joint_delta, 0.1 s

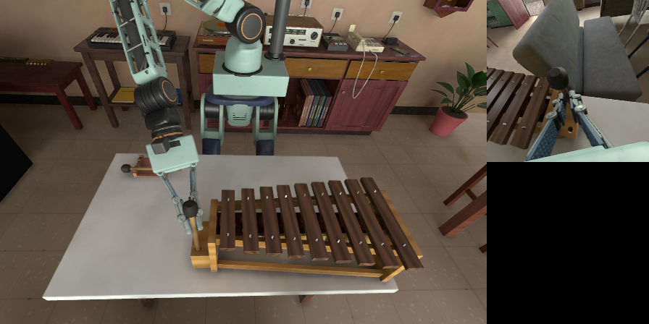R joints 67 56 52 113 -26 -1 -38, 617 -119 924, 67 28 -68, 39 -92 0, 10. Torso joints 390. Base. Camera 882 -42 1376, -71 6 -71, 3 100 5

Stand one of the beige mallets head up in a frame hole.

R496506494499498494498490 B500500500
